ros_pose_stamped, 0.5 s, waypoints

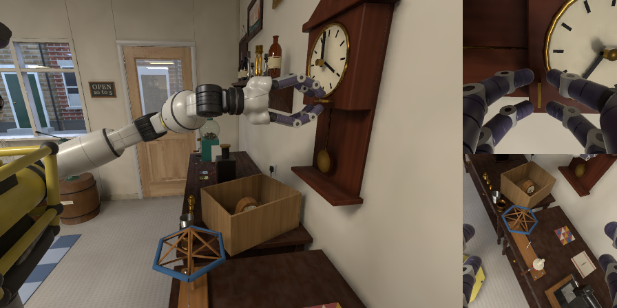R 333 -412 1475, 64 47 -61, 74 -60 32, 202, tips 29 -117 235, 29 116 235, -29 116 235, -29 -116 235. L 1035 -105 1445, 99 -15 -1, 1 0 100, 19, tips 30 22 234, 29 -22 235, -29 -22 235, -29 23 235. Camera 568 -713 1479, 28 92 -29, 95 -30 -1
right_pose: {position: {x: 0.3326, y: -0.4119, z: 1.4748}, orientation: {x: -0.778, y: -0.447, z: -0.439, w: 0.050}}
right_gripper: {position: 0.2017}
right_thumb: {thumb_x: 0.0295, thumb_y: -0.1166, thumb_z: 0.2347}
right_index: {index_x: 0.0295, index_y: 0.1164, index_z: 0.2347}
right_middle: {middle_x: -0.0295, middle_y: 0.1164, middle_z: 0.2347}
right_ring: {ring_x: -0.0295, ring_y: -0.1164, ring_z: 0.2347}
left_pose: {position: {x: 1.0353, y: -0.1046, z: 1.4454}, orientation: {x: 0.538, y: 0.462, z: 0.457, w: 0.536}}
left_gripper: {position: 0.0188}
left_thumb: {thumb_x: 0.0296, thumb_y: 0.0222, thumb_z: 0.2344}
left_index: {index_x: 0.0295, index_y: -0.0222, index_z: 0.2347}
left_middle: {middle_x: -0.0295, middle_y: -0.0223, middle_z: 0.2346}
left_ring: {ring_x: -0.0295, ring_y: 0.0229, ring_z: 0.2345}

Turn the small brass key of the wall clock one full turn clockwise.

right_pose: {position: {x: 0.3323, y: -0.4118, z: 1.4747}, orientation: {x: -0.777, y: -0.447, z: -0.440, w: 0.052}}
right_index: {index_x: 0.0295, index_y: 0.1163, index_z: 0.2347}
left_pose: {position: {x: 1.0522, y: -0.1070, z: 1.4459}, orientation: {x: 0.540, y: 0.458, z: 0.460, w: 0.536}}
left_gripper: {position: 0.0023}
left_thumb: {thumb_x: 0.0296, thumb_y: 0.0145, thumb_z: 0.2344}
left_index: {index_x: 0.0295, index_y: -0.0129, index_z: 0.2347}
left_middle: {middle_x: -0.0295, middle_y: -0.0130, middle_z: 0.2346}
left_ring: {ring_x: -0.0295, ring_y: 0.0136, ring_z: 0.2345}
